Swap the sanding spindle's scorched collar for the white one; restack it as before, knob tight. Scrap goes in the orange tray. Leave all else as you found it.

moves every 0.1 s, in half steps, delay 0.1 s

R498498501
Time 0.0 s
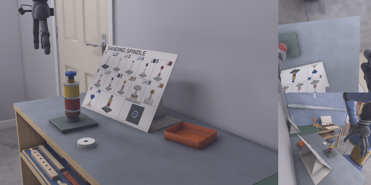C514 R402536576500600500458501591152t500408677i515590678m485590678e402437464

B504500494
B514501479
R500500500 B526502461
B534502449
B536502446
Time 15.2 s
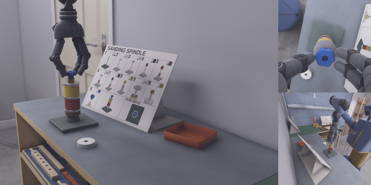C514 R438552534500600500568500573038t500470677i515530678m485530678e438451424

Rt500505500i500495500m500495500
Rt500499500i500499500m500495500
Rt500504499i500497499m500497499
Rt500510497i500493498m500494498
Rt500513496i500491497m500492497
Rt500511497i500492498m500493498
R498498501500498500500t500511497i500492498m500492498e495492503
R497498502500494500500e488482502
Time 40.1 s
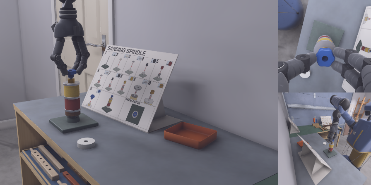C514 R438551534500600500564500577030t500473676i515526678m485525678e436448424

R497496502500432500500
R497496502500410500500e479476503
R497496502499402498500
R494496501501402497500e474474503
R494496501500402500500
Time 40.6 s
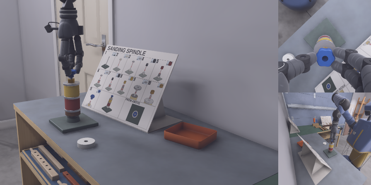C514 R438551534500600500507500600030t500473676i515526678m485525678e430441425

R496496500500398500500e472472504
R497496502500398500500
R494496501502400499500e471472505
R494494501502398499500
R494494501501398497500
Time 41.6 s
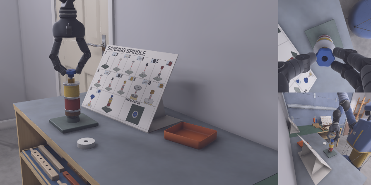C514 R438551534500600500403500474030t500473676i515526678m485524678e413426428

R496494500499398498500
R497494502502398499500e459478514
R497494502502400499500
R497494502502398499500
R497494502502396499500e459478521
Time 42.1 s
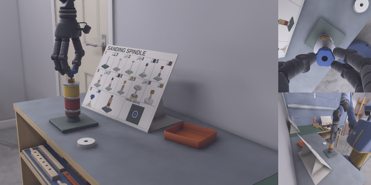C514 R438551534500600500466500406030t500473677i515526678m485524678e401419432

R497494502502394499500
R497494504502394499500
R497494504500394500500e456484527
R497498504500394500500
R497496504502416499500
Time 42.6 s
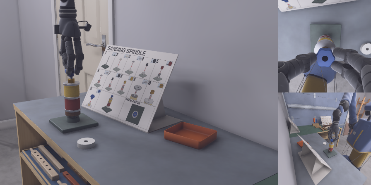C514 R438550534499600500560500420029t500473676i515526678m485524678e389413438

R497496502502460499500
hold
hold
R497480504e514502488
R496464505500504500500e520502475
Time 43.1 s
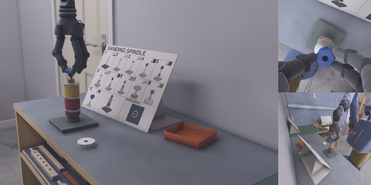C514 R438550534500600500586500449029t500474676i515526678m485525678e384412441

R488458516500516500500e529508474
R482464529500528500500e538516486
R471488546498538501500e557530503
R463514560498542501500e561538527
R459542569498548501500e553542548
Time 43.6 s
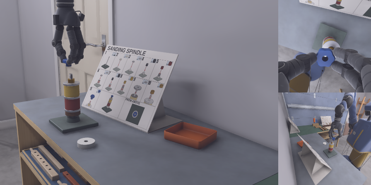C514 R434542540500600500575500434029t500474676i515526678m485525678e392415437

R456556573500556500500
R456568568500558500500
R459574562500556500500
R465580556502556499500
R468584553502556499500
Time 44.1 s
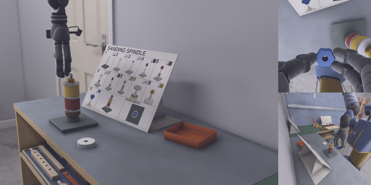C514 R424558558499600499534500406029t500474676i515526678m485525678e405427452

R468588550500558500500e547566563
R471588546500556500500e542568562
R475588537502554499500e542570554
R480582530502548499500
R487564519502536499500t500514495i500488496m500490497
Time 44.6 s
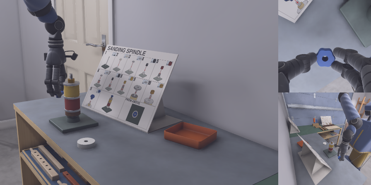C514 R416583570500600500481500402029t500474676i515526678m485525678e417445468

R492546507502522499500
R496534500500510500500
R497526499
R498516501
R498504501502500499500
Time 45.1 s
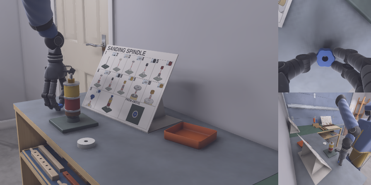C514 R414596573499600500463500407029t500474676i515526678m485525678e423455474

hold
hold
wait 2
R499498498
hold
R499498498
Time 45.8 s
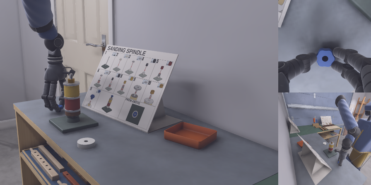C514 R415597573500600501463500407029t500474676i515526678m485525678e423456474

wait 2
Rt500511496i500491497m500492498
Rt500504499i500497499m500497499
Rt500499500i500501500m500501500
Rt500498500i500502500m500502500
Rt500497500i500503500m500503500
Rt500496500i500504500m500504500
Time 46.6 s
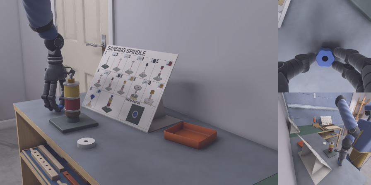C514 R415597573500600501463500407034t500471677i515528678m485527678e423456474

Rt500492500i500508500m500509500
Ri500506500
Rm500505500
hold
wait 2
R499476498500502500500t500492500i500508500m500508500
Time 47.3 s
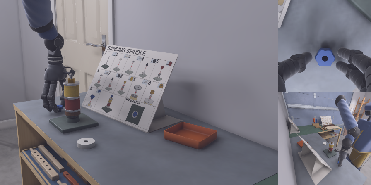C514 R415597573500600501463500407050t500463677i515535678m485535678e423456474

R502452499500508500500t500489500i500511500m500511500
R512438493500526500500
R523438484498546501500m500506500e503484469
R541434475498562501500
R549430465498572501500
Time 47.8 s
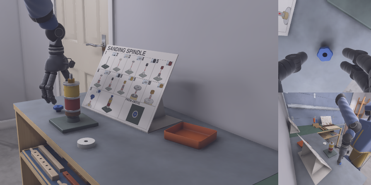C514 R417585571500600501446500416070t500453677i515545678m485545678e423451468

R552430454500574500500
R549432449499574498500
R544432443497576499500e516486438
R537432440498576501500e512484436
R533434436498576501500
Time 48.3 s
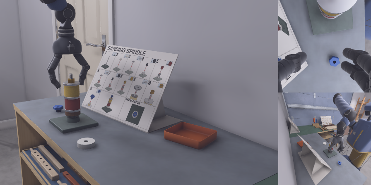C514 R431567559500600501404501471071t500452677i515546678m485546678e429448450

R525438431498574501500
R517442428498574501500
R509444431497570502500e491474436
R501454440497558502500e473458449
R495466455497544499500e480472461
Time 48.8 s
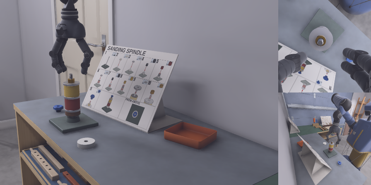C514 R438550540500600501408499540071t500452677i515546678m485546678e431443429

R496482477497524499500
hold
hold
hold
hold
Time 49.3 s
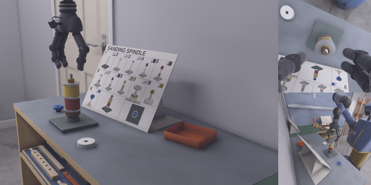C514 R438546534500600500419500558071t500452677i515546678m485546678e428440424

hold
R496498500
R495498503
hold
hold
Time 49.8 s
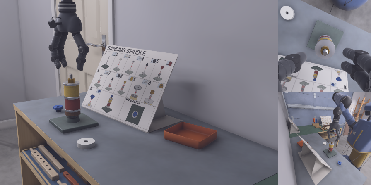C514 R438546534500600500418500558071t500452677i515546678m485546678e428439424

hold
R498518501
R500540500
R501558502
R499566503e530534508
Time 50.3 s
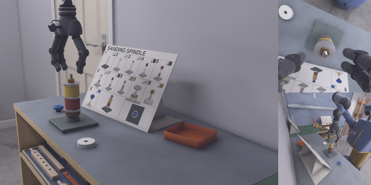C514 R438550534500600500418500558071t500452677i515546678m485546678e430442424

R498572501e530536508
R497572499e532540507
R496568500e530540508
R497560502e526536510
R498550501e523532508
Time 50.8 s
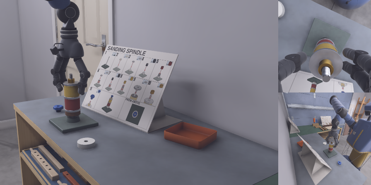C514 R438569534500600500418500558071t500452677i515546678m485546678e438451427

R498540501e519526505
R497520502
R497504502
hold
hold
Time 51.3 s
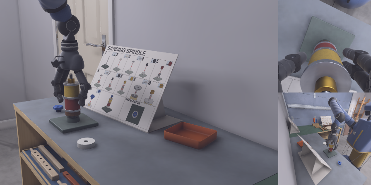C514 R438578534500600500418500558071t500452677i515546678m485546678e441456429

R498498501
hold
hold
R499498503
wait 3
Rt500505500i500495500m500495500
hold
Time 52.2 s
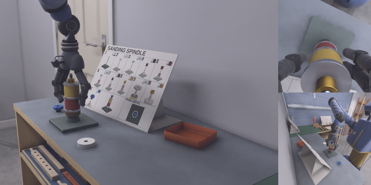C514 R438578534500600500418500558071t500452677i515546678m485546678e441456429

R498498501t500505500i500495500m500495500
Rt500505500i500495500m500495500
Rt500505500i500495500m500495500
Rt500505500i500495500m500495500
Rt500505500i500495500m500495500
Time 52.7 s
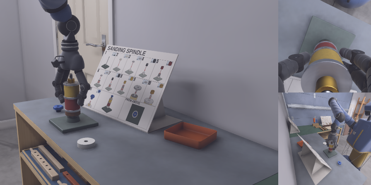C514 R439578534500600500418500558056t500460677i515539678m485539678e441456429

Rt500505500i500495500m500495500
Rt500505500i500495500m500495500
Rt500500499i500499500m500495500
Rt500505499i500496499m500496499
Rt500511497i500492498m500492498
Rt500517496i500488497m500490497
Rm500490497
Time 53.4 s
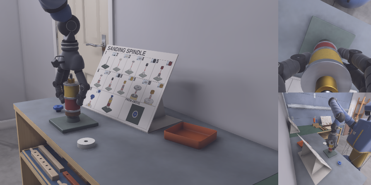C514 R439578534500600500418500558047t500465676i515534678m485533678e441456429

Ri500488497m500489497
Rm500488497
hold
hold
R498482501
R498464501
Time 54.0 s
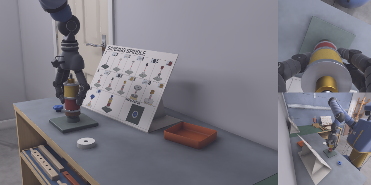C514 R439578534500600500418500558045t500466676i515534678m485533678e441456429

R497444502
R496430500e475466489
R498416501e470458487
R498410501e468458488
R498412501e467460491
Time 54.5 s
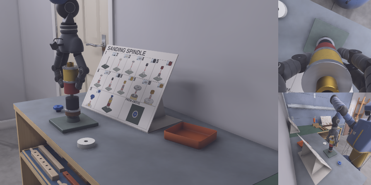C514 R439561534500600500418500558045t500466676i515534678m485533678e436448426

R498416501e467462494
R499428503e470468496
R500442500e477476497
R511462491e486486492
R522480483e497494486
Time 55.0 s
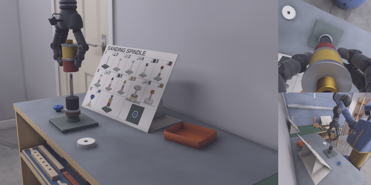C514 R439542533500600500418500558045t500466676i515534678m485533678e427438423

R534500474e507504480
R539516467e516512475
R548534459e524524470
R555546455e530530467
R559558453e534536467
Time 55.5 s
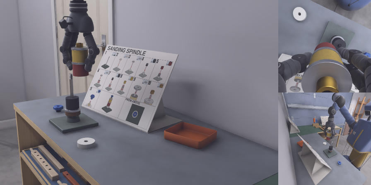C514 R451547524500600500418500558045t500466676i515534678m485533678e430440417

R557566454e535538469
R552570454e534542471
R551574455e534544471
R550576458e535546476
R547578462e534546479
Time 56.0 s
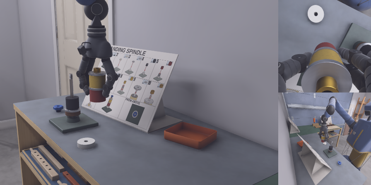C514 R466566512500600500418500558045t500466676i515534678m485533678e439450408

R540578466e534548483
R535574469e531546485
R525564479e527542491
R514552488e521536497
R506538494e516528500
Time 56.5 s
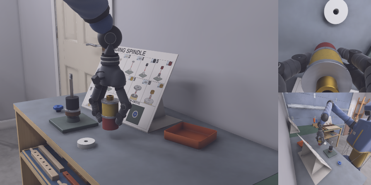C514 R477587504500600500418500558045t500466676i515534678m485533678e447462404

R501528497e513522502
R498522501e511518503
R498520501
R498510501
hold
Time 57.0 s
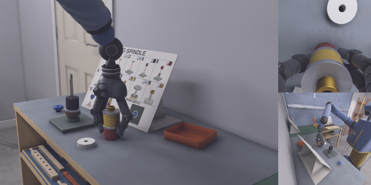C514 R477594503500600500418500558045t500466676i515534678m485533678e450467404

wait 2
R498502501t500507498i500494499m500494499
Rt500499500i500499500m500499500
Rt500498500i500501500m500502500
Rt500498500i500503500m500503500
Rt500497500i500504500m500504500
Rt500492500i500508500m500508500
Rt500489500i500511500m500511500
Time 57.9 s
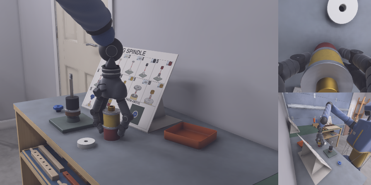C514 R477595503500600500418500558051t500463676i515537678m485536678e450467404

Ri500508500m500509500
Rm500505500
hold
hold
hold
R486488483
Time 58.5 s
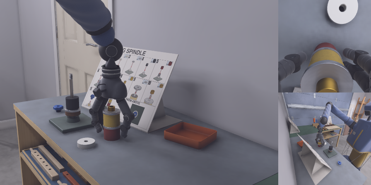C514 R477595503500600500418500558072t500452676i515546678m485546678e450467404

R471476466
R461464451
R454462448e479476443
R451468461500500500500e481478454
R444476481502500499500e486486467
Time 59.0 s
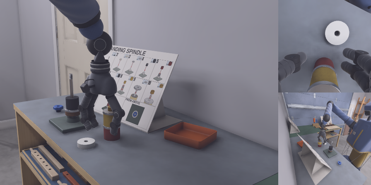C514 R469588492501600501418500558072t500452676i515546678m485546678e446463392

R427484505503500498500e490492478
R414484523507500496500e493492488
R410484539511500491500e495494498
R412486552515500489500e498494508
R421490563517500490500e501498518
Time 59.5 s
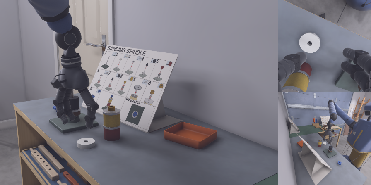C514 R448584496507599508419501558072t500452676i515546678m485546678e443458388

R428488573519500489500e504498528
R439490578521498488500e505500534
R450490579522498485500
R464492571520500486500
R477494557517500490500
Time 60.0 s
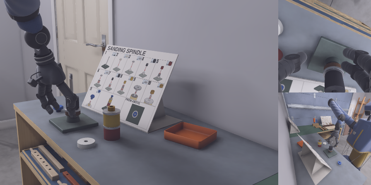C514 R432582516519595525418501558072t500452676i515546678m485546678e443456398

R488496532510500494500
hold
hold
hold
R509510516
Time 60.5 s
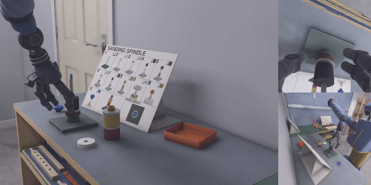C514 R430582522522593530419500558072t500452676i515546678m485546678e443456403

R520522532e514520524
R527530540e516524532
R526530538
R521522534
R516512528
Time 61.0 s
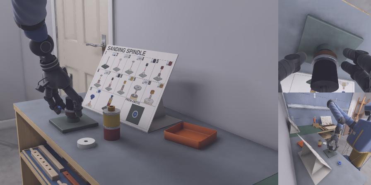C514 R436588530522593530419500558072t500452676i515546678m485546678e446461410

R509504516
hold
hold
Rt500504500i500496500m500496500
Rt500505500i500495500m500495500
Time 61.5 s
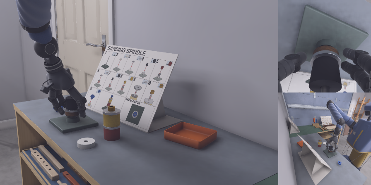C514 R438589533522593531419500558072t500452676i515546678m485546678e448463413

hold
Rt500505500i500495500m500495500
Rt500505500i500495500m500495500
Ri500495500m500495500
Rt500505500i500495500m500495500
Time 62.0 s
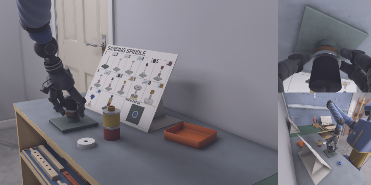C514 R438589533522593531419500558057t500459676i515539678m485539678e448463413

Rt500505500i500495500m500499500
Ri500495500m500501500
Rt500499500i500499500m500499500
Rt500502499i500498499m500496499
Rt500505499i500495499m500493499
Rt500507499
Ri500494499
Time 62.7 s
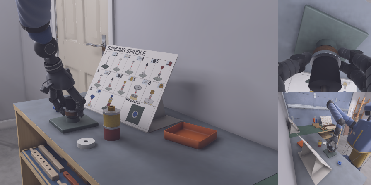C514 R438589533522593531419500558051t500463676i515536678m485537678e448463413

hold
hold
R498482501
R498464501
R498450501e484474484
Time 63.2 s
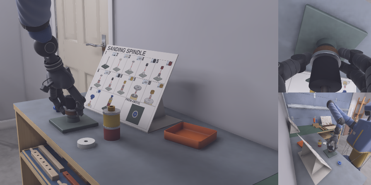C514 R438587533522593530419500558050t500464676i515536678m485537678e447463412

R497446504498500501500e481472487
R500454504491500508500e485476502
R500464504484500512500
R501462506477500516500
R501456506472500520500
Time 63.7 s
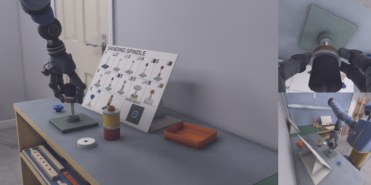C514 R438576533517596523418500558049t500464676i515536678m485536678e443455412

R502454508471500521500
R502456508471500521500
R499460507474500519500t500506499i500493499m500495499e471476567
R498464505478500515500
R497458504486500508500
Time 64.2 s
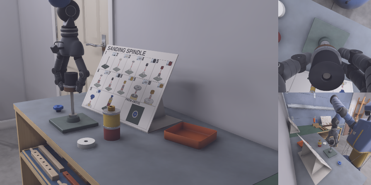C514 R439565534499600498418500558048t500465676i515535678m485535678e436448426

R499444503
R498432501502500499500
R497428499504500495500
R499436498506500494500e478472473
R506452499506500494500e485478474
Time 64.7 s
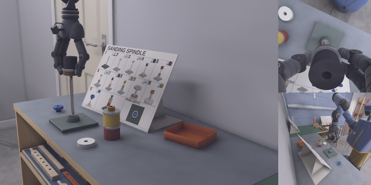C514 R439550534498600497418500558048t500465677i515535678m485535678e429441427

R523468492505500497500e493490479
R541482486502502499500e500498484
R562492479e505504488
R578498475e510508490
R591506469e515514489
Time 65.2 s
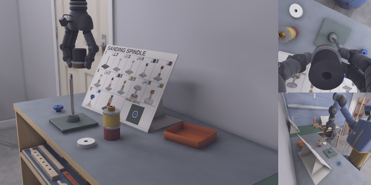C514 R450544530500600500419500558048t500465677i515535678m485535678e427438422

R598512466499502498500e518518492
R601516464e520520495
R598518466499502498500e521522500
R599520467e521524504
R599522467499502498500e522526506
